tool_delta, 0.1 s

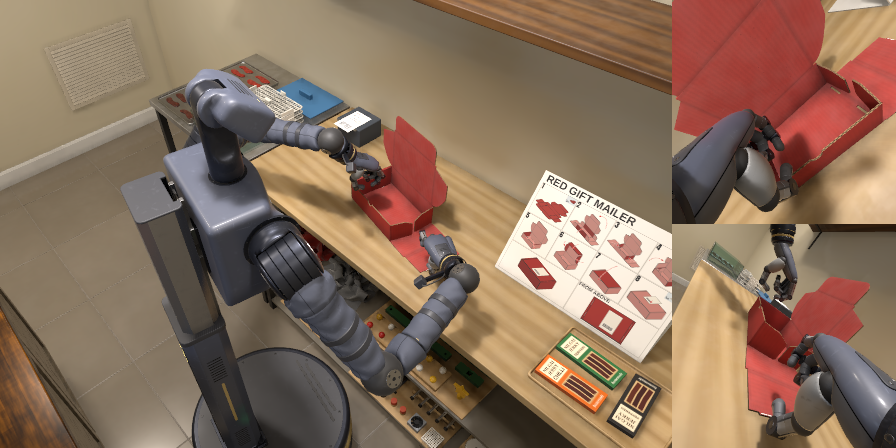R 196 1131 1014, -14 86 50, -22 -52 83, 29, tips 16 16 107, 16 77 108, 6 44 74, -10 40 66, -21 39 60. L 44 1073 1242, -2 100 0, -93 -1 -36, 9, tips 17 -30 106, 18 -64 108, 6 -43 74, -10 -40 66, -21 -39 60. Base. Camera 1975, -3 70 71, 100 5 0

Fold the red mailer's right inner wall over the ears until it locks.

R499488516494499501501t500500500m500500500r500500500l500500500 L507503518501501489501t500500500i500500500m500500500r500500500l500500500
